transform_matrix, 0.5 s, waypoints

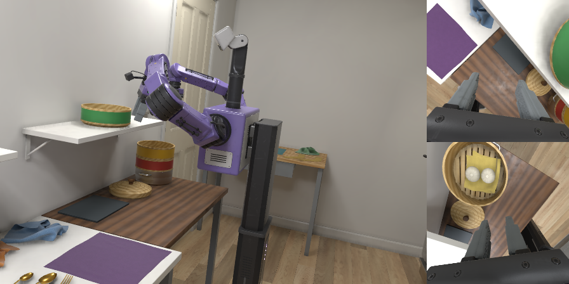R 460 -375 1212, -5 8 -100, -81 -58 0, 28. L 366 234 1249, 30 5 -95, 55 -82 13, 64. Base. Camera -310 1618 1457, 25 -95 -18, -96 -27 11
right matrix: 0.578 -0.814 -0.051 0.460 -0.811 -0.581 0.076 -0.375 -0.092 -0.003 -0.996 1.212; gripper: 0.028
left matrix: 0.778 0.551 0.300 0.366 0.565 -0.824 0.047 0.234 0.273 0.133 -0.953 1.249; gripper: 0.064
base: 0.000 0.000 0.000

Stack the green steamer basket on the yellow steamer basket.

right matrix: 0.808 -0.589 0.019 0.500 -0.589 -0.808 -0.012 -0.224 0.023 -0.002 -1.000 1.281; gripper: 0.031
left matrix: 0.779 0.551 0.300 0.367 0.565 -0.824 0.046 0.234 0.272 0.134 -0.953 1.249
